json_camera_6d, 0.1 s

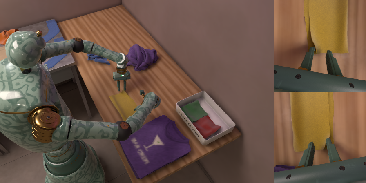R 9 136 1379, -35 42 84, 79 -36 51, 30. L -106 -18 1516, -2 91 40, -94 12 -31, 30. Base. Camera 1984, -3 -64 -77
{"right": {"position": [0.009, 0.136, 1.379], "rotation": [-0.512, -0.834, 0.206, 0.785, -0.357, 0.506], "gripper": 0.030}, "left": {"position": [-0.106, -0.018, 1.516], "rotation": [0.327, 0.386, -0.862, -0.945, 0.116, -0.306], "gripper": 0.030}, "base": [0.000, 0.000, 0.000]}

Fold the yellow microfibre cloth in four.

{"right": {"position": [0.013, 0.132, 1.377], "rotation": [-0.528, -0.824, 0.208, 0.790, -0.387, 0.475], "gripper": 0.040}, "left": {"position": [-0.102, -0.023, 1.515], "rotation": [0.313, 0.400, -0.861, -0.949, 0.146, -0.278], "gripper": 0.040}, "base": [0.000, 0.000, 0.000]}
